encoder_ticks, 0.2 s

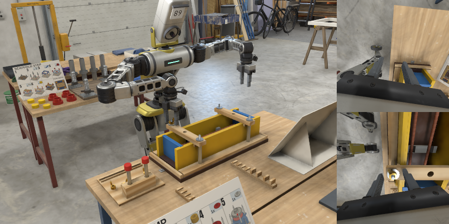R joints 80 54 -84 134 -96 91 -24, 312 -169 974, 0 2 -100, 97 23 0, 52. L joints 85 102 -78 130 -84 95 110, 268 399 1031, 0 0 -100, 99 -15 0, 50. Torso joints 451. Base. Camera 1447 -955 1604, -76 52 -39, 58 82 -5
2959,2661,1088,3567,958,3088,1772,52,3014,3213,1165,3529,1088,3127,3295,50,451,0,0,2048

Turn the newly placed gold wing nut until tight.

2960,2661,1089,3568,961,3089,1773,12,3014,3213,1165,3529,1088,3127,3295,50,451,0,0,2048
